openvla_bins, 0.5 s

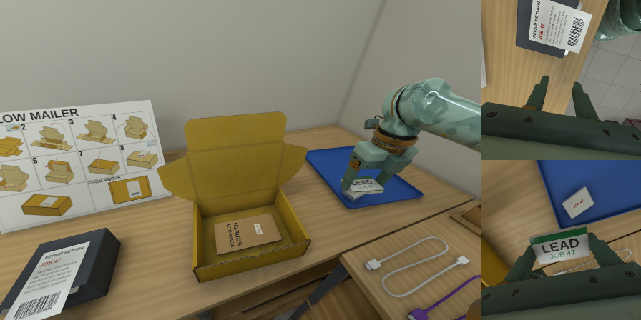R 323 63 424, 0 79 61, 100 -5 7, 84. L -399 163 182, 1 80 60, 34 57 -75, 40. Base. Head -20 37. Camera 410, 0 -80 -60

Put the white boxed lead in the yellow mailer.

44 142 97 129 114 117 187 128 128 128 128 128 128 93 128 128 128 128 128
